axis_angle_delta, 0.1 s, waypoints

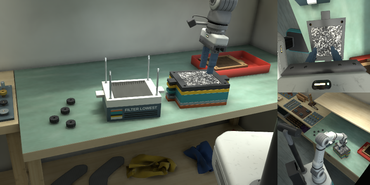R 430 196 924, -3 11 -99, 97 23 0, 48. Camera -539 426 1302, 90 0 -45, 1 -100 3

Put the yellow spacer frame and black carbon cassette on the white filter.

position: 3.0 -7.3 -1.1; rotation: -0.57 -0.37 -0.74 0.6
